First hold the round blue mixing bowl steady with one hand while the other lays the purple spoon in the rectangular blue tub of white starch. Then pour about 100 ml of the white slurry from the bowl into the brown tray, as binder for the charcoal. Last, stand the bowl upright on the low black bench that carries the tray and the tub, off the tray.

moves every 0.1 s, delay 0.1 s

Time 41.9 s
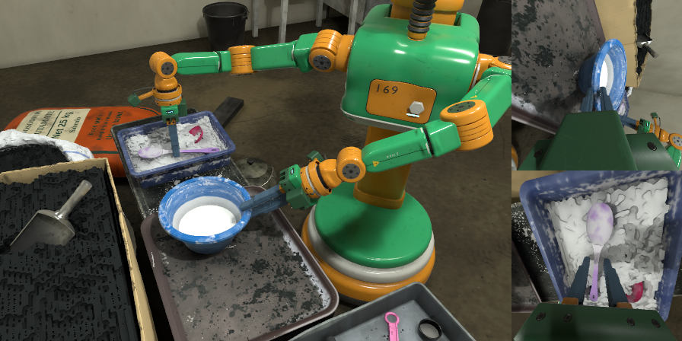C539 R446662472502599490482510598026e491610500 L493652405418557506443418505012e589597402

R517469493502496500500e500494503
R531478488504492501500e502498508
R540489486506490501500e505500511
R545497485507489500500e504498510
R546502485507488500500e502494508
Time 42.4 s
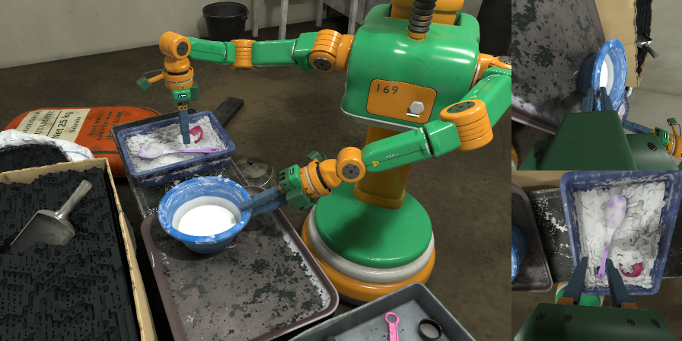C539 R459650467498600497470502595034e492609504 L493652405418557506443418505012e589597402

R542506486506489499500e500492505 L502500501
R528515492503493498500e501496503
R514523498
R505523501
R502518501
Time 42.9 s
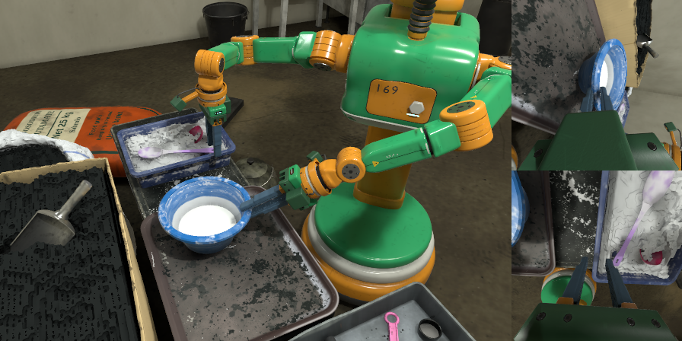C539 R473657463497600505458494591034e493609506 L493652405418557506443418505012e589597402

R501510501
hold
hold
R501499500500500500466
hold
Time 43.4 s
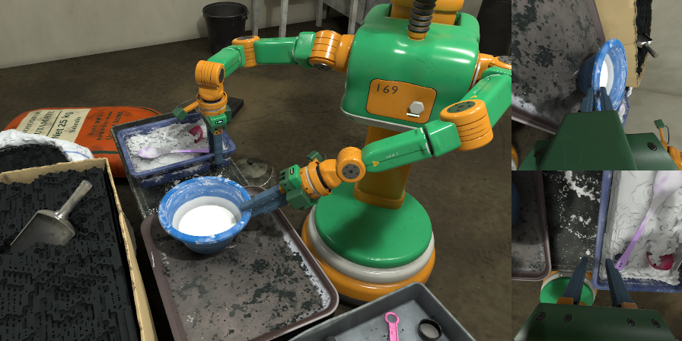C539 R473661463498600504458495591034e494609507 L493652405418557506443418505012e589597402

hold
R501500500
hold
hold
hold
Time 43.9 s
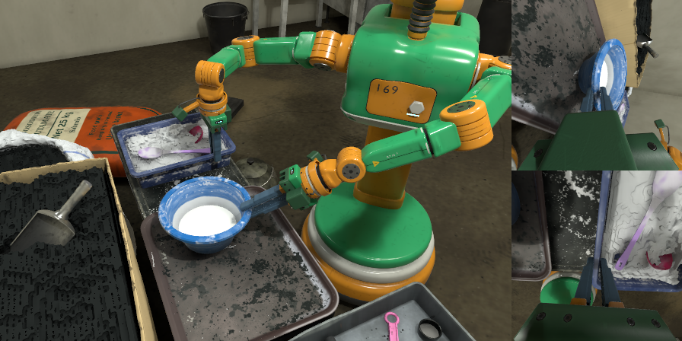C539 R473661463498600505459495591012e494609506 L493652405418557506443418505012e589597402

hold
R501500501500499500500
R500500504500497500500
R500500509499495500500
R500500514499492500500
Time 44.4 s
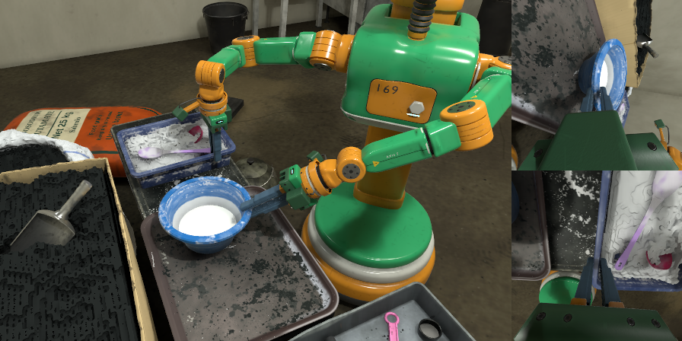C539 R473661464498600505456495590012e495610508 L493652405418557506443418505012e589597402

R499500518500490500500
R498500519500490500500
R498500520500490500500
R498500520500490499500
R498500520500490499500
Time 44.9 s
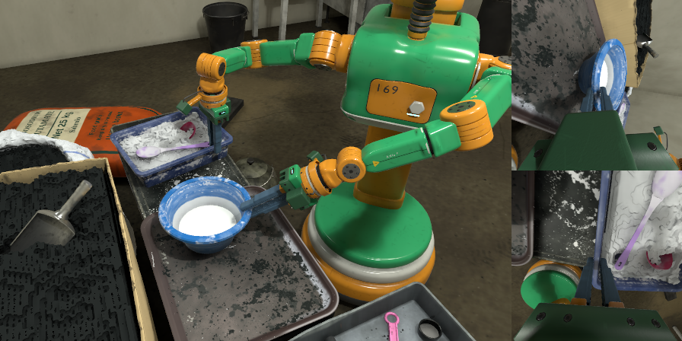C539 R472661474496600504441495580012e501614514 L493652405418557506443418505012e589597402

R498500516500492499500
R499499511500495499500
R500499506500497500500
hold
hold
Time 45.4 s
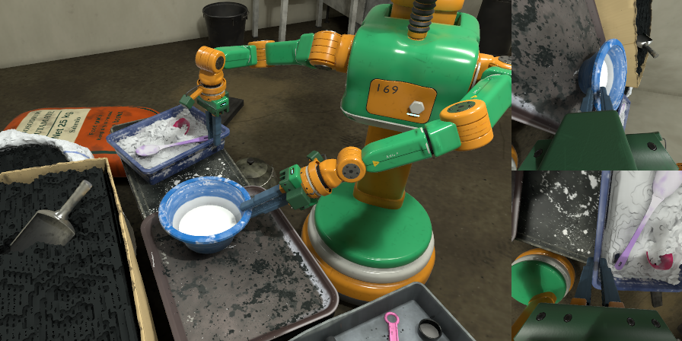C539 R471661480496600504432495573012e504615516 L493652405418557506443418505012e589597402

hold
hold
R500500500
R500500499
hold
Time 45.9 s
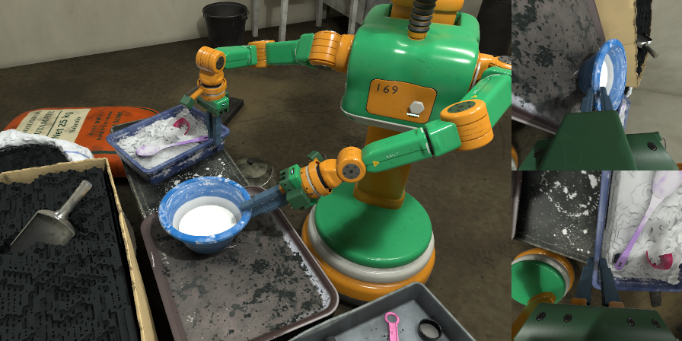C539 R471661480496600504432494573012e503615516 L493652405418557506443418505012e589597402

hold
hold
hold
hold
hold
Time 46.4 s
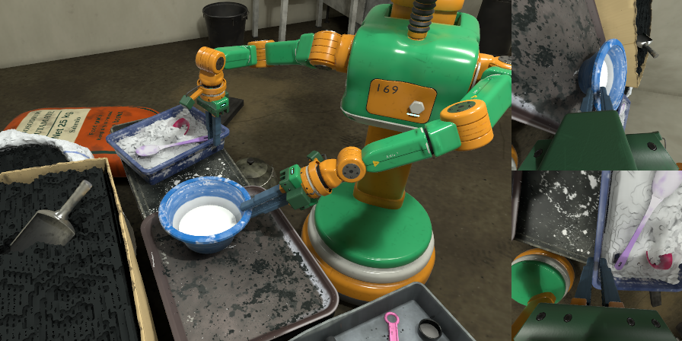C539 R471661480496600504432494573012e503615516 L493652405418557506443418505012e589597402

hold
hold
hold
hold
hold
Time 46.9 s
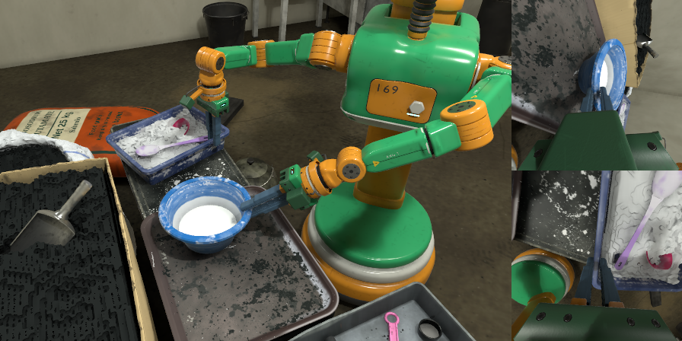C539 R471661480496600504432494573012e503615516 L493652405418557506443418505012e589597402

hold
hold
hold
hold
hold
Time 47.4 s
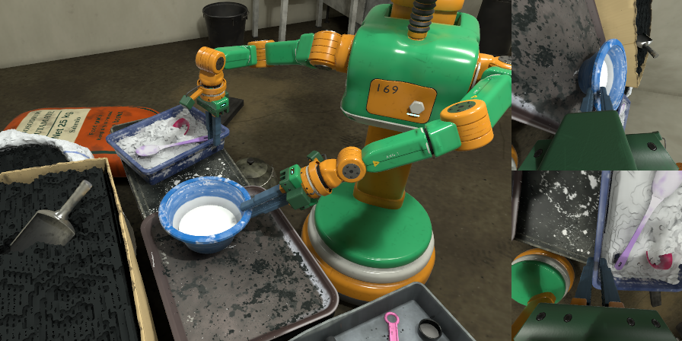C539 R471661480496600504432494573012e503615516 L493652405418557506443418505012e589597402

hold
hold
hold
hold
hold
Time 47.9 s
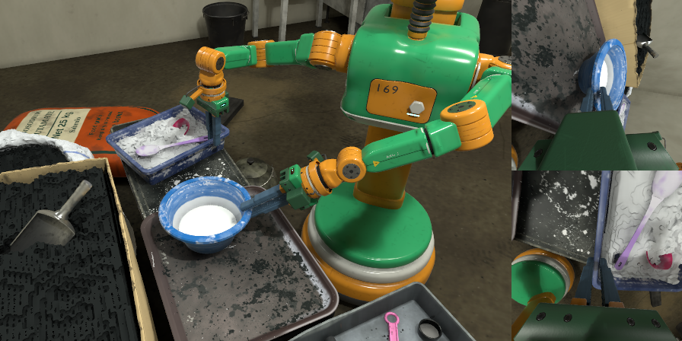C539 R471661480496600504432494573012e503615516 L493652405418557506443418505012e589597402

hold
hold
hold
hold
hold
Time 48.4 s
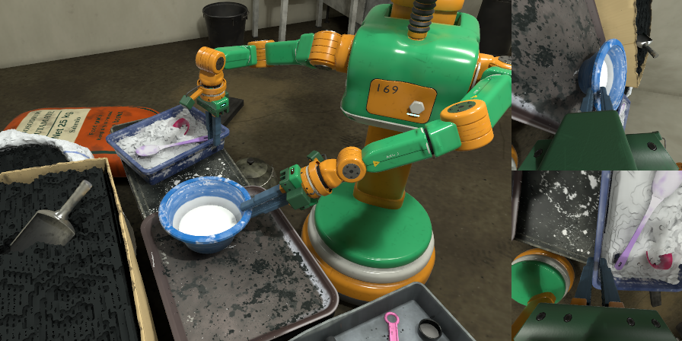C539 R471661480496600504432494573012e503615516 L493652405418557506443418505012e589597402

hold
hold
hold
hold
hold
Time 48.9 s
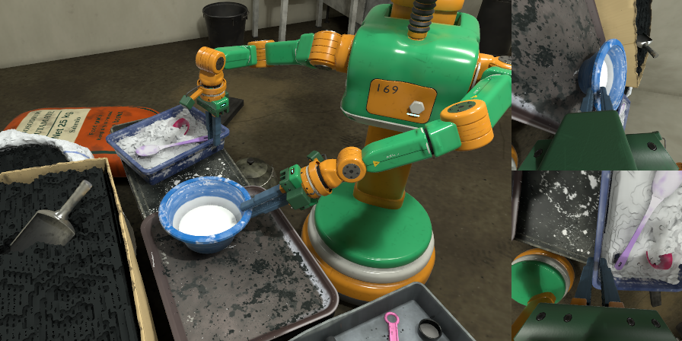C539 R471661480496600504432494573012e503615516 L493652405418557506443418505012e589597402

hold
hold
hold
hold
hold
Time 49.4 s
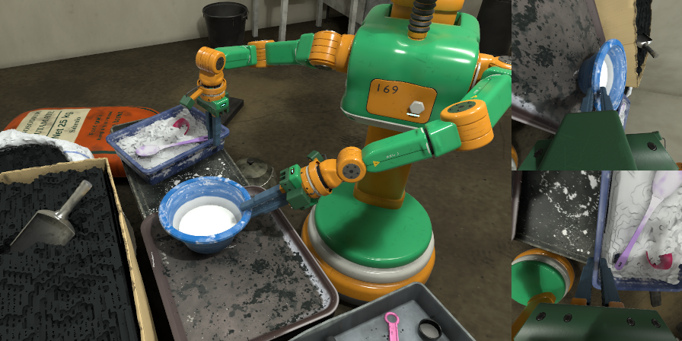C539 R471661480496600504432494573012e503615516 L493652405418557506443418505012e589597402

hold
hold
hold
hold
hold
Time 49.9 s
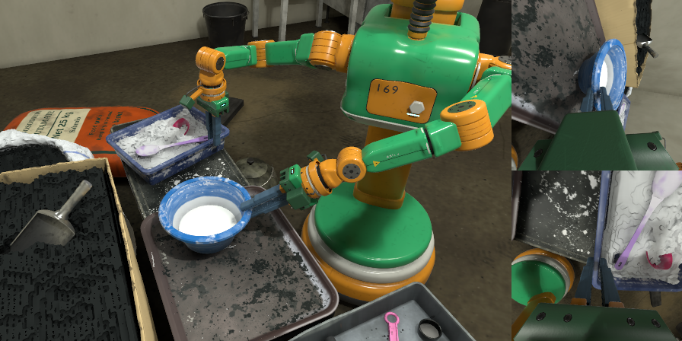C539 R471661480496600504432494573012e503615516 L493652405418557506443418505012e589597402

hold
hold
hold
hold
hold
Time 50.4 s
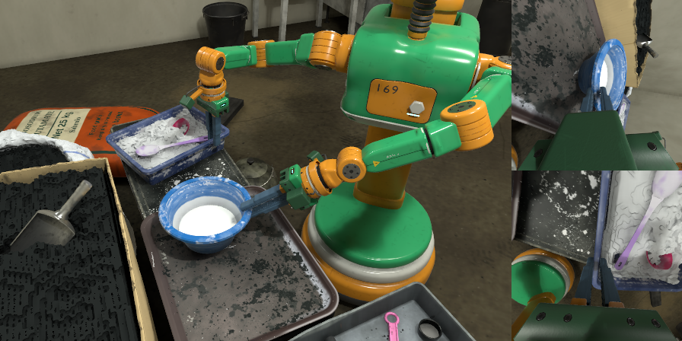C539 R471661480496600504432494573012e503615516 L493652405418557506443418505012e589597402

hold
hold
hold
hold
hold
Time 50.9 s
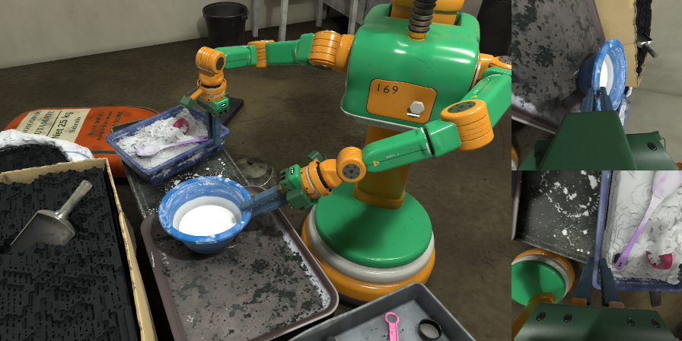C539 R471661480496600504432494573012e503615516 L493652405418557506443418505012e589597402

hold
hold
hold
hold
hold
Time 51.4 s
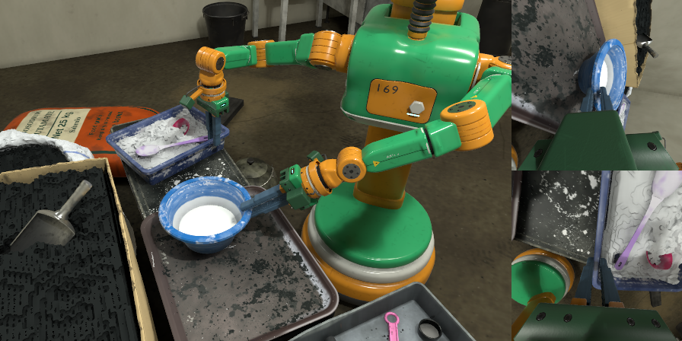C539 R471661480496600504432494573012e503615516 L493652405418557506443418505012e589597402

hold
hold
hold
R501500500500500499520 L501501501500500499522
hold
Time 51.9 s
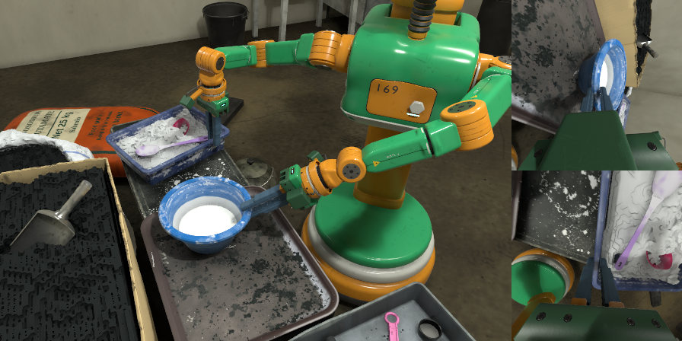C539 R471661480496600504432494573012e503615516 L493652405418557506443418505012e589597402

hold
hold
hold
hold
R501498500 L502499501
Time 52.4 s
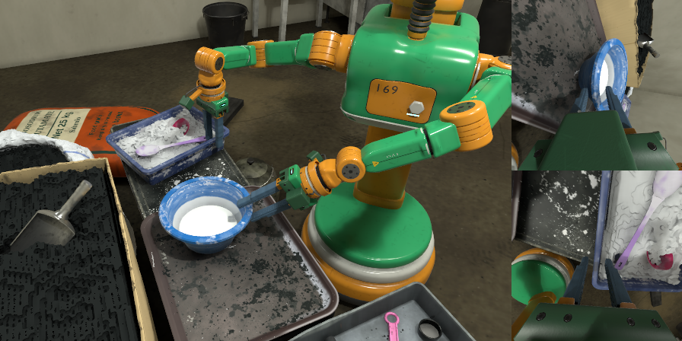C539 R471661480497600504432495573032e503615516 L493653405419558506442418505034e589597402

R501491500 L507495500
R501482499499500500514e498497499 L513491500e510489493
R501469498e492486498 L523486500
R502459496499501500500e489473499 L531480499500500500536
R504466487496506499500e489475496 L537474497
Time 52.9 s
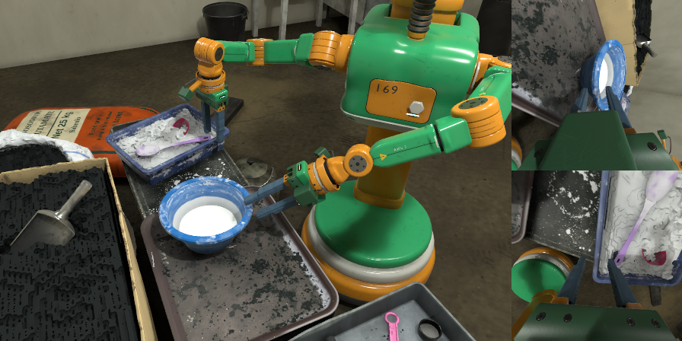C539 R471651479497600503432496574046e500609515 L500648404419558506442418505034e598593396

R505481477493511497500e490489492 L540472497
R504492471490514496500e491500489 L541473496
R504498471489514496500 L541474495
R504500471489514497500 L541474494
R504500471489515497500 L541474494
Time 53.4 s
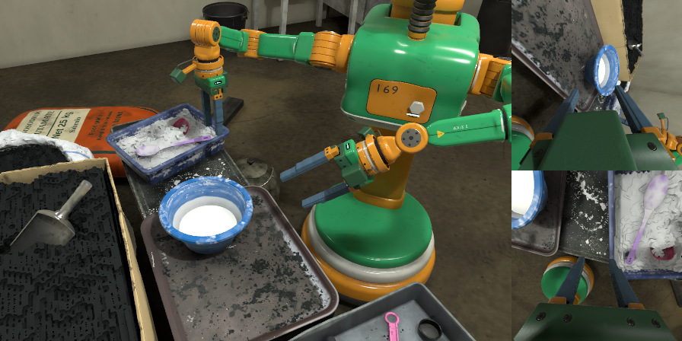C539 R473644466502599488449511585046e496607511 L521633401418557505443418505070e620580392

R504500471489515496500 L539476494
R503500471489515497500e498506495 L535478495
R503499471489515497500 L527482497
R503499471488515497500 L519488499
R502500471488514497500 L510494500
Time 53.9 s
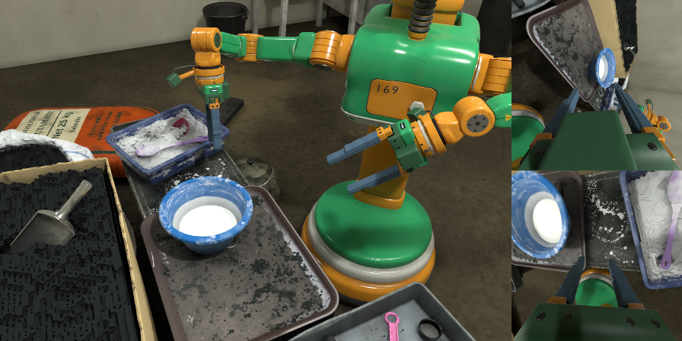C539 R475644451503595469475531592046e495609509 L539622398418557506443418505070e638577395

R502500471488514497500
R502499472489514497500
R503499474489514497500
R502499480491511497500
R501499486494507498500
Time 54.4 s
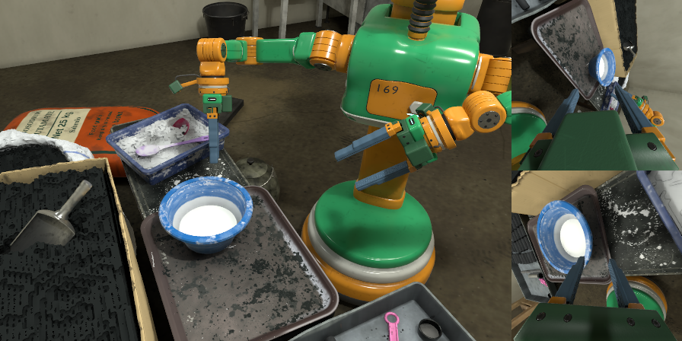C539 R476644436498587451501549587046e495610508 L540621398419558506442418505070e639577395

R501499492
R501499497498501500500 L501500500
R501499500
hold
hold
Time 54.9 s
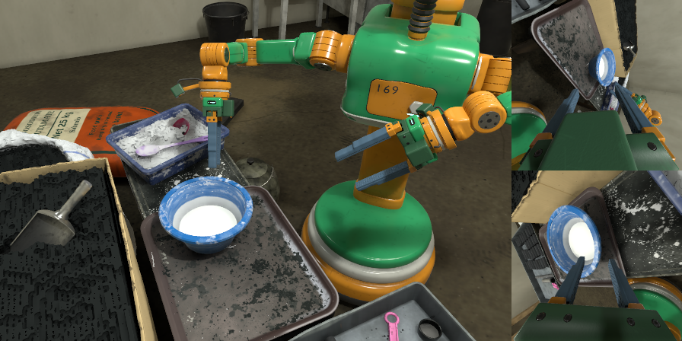C539 R476643433497585448506552585046e495611508 L540621398419558506442418505070e639577395

hold
hold
hold
hold
hold
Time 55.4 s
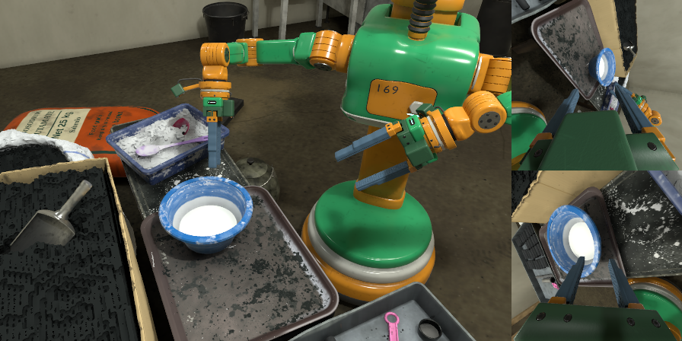C539 R476643433497585448505552585046e495611508 L540621398419558506442418505070e639577395

hold
hold
hold
hold
hold
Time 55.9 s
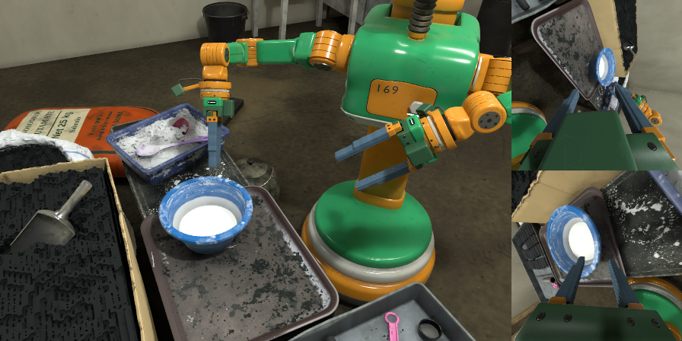C539 R476644433497585448505552585046e495611508 L540621398419558506442418505070e639577395

hold
hold
hold
hold
hold
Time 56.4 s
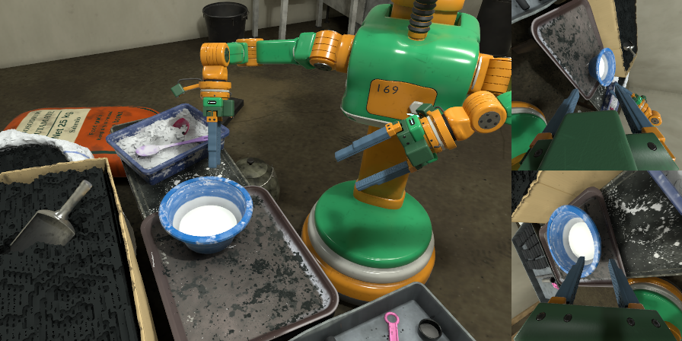C539 R476644433497585448505552585046e495611508 L540621398419558506442418505070e639577395

hold
hold
hold
hold
hold
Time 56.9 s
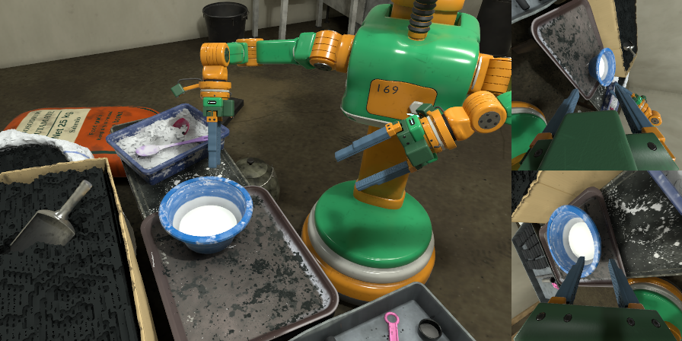C539 R476644433497585448505552585046e495611508 L540621398419558506442418505070e639577395

hold
hold
hold
hold
hold
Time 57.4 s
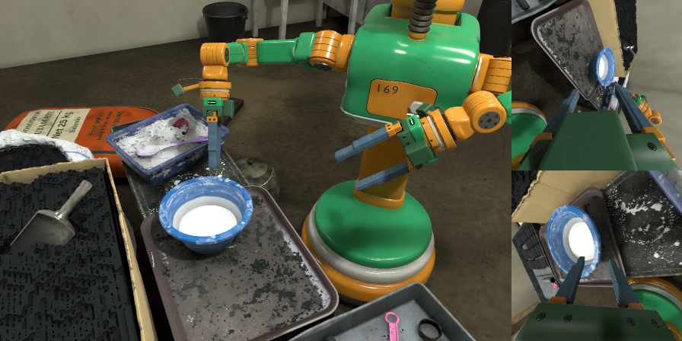C539 R476644433497585448505552585046e495611508 L540621398419558506442418505070e639577395

hold
hold
hold
hold
hold
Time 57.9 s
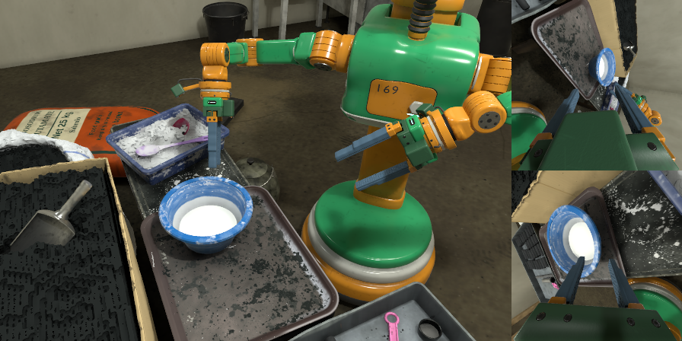C539 R476644433497585448505552585046e495611508 L540621398419558506442418505070e639577395

hold
hold
hold
hold
hold
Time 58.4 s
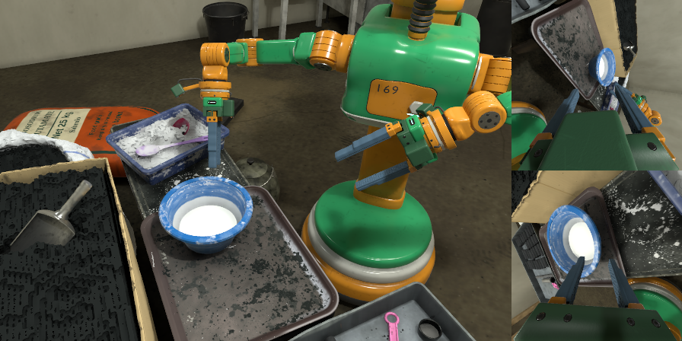C539 R476644433497585448505552585046e495611508 L540621398419558506442418505070e639577395

hold
hold
hold
hold
hold
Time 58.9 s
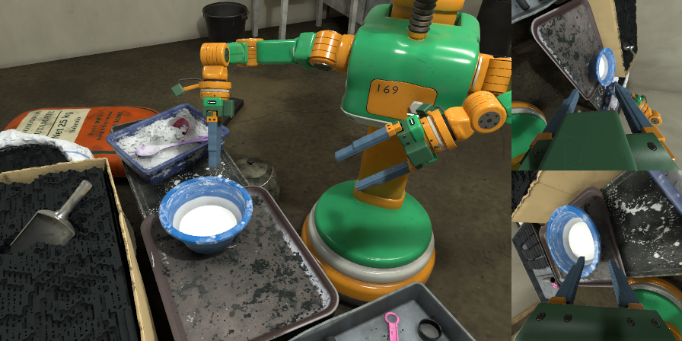C539 R476644433497585448505552585046e495611508 L540621398419558506442418505070e639577395

hold
hold
hold
hold
hold
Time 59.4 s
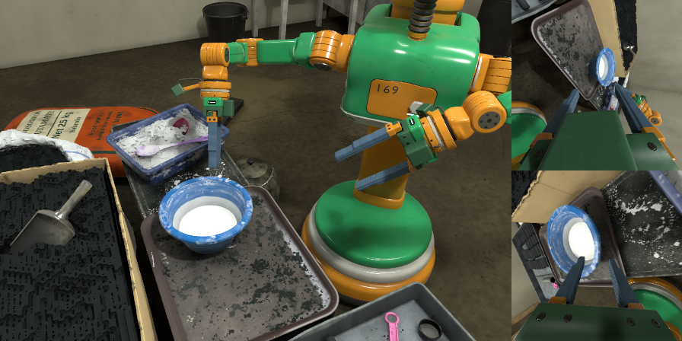C539 R476644433497585448505552585046e495611508 L540621398419558506442418505070e639577395

hold
hold
hold
hold
hold
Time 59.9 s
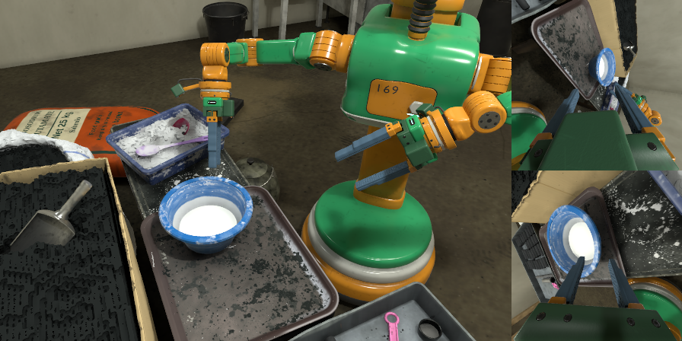C539 R476644433497585448505552585046e495611508 L540621398419558506442418505070e639577395

hold
hold
hold
hold
hold
